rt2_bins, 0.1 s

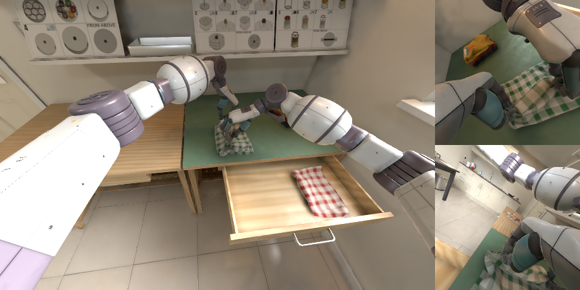R 717 -144 871, 1 32 -95, 3 95 32, 0, tips 22 53 151, 30 71 154, 6 69 152. L 872 -139 869, -2 31 -95, -7 95 31, 2, tips 23 -49 151, 30 -71 153, 6 -72 153. Base. Head -9 46. Camera 235 -12 1324, 69 -10 -72, -15 -99 0

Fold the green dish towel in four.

0 128 121 124 131 128 128 255 128 128 128 128 128 128 128 128 128 128 121 124 131 129 128 254 128 128 128 128 128 128 128 128 128 128 128 128 128 128
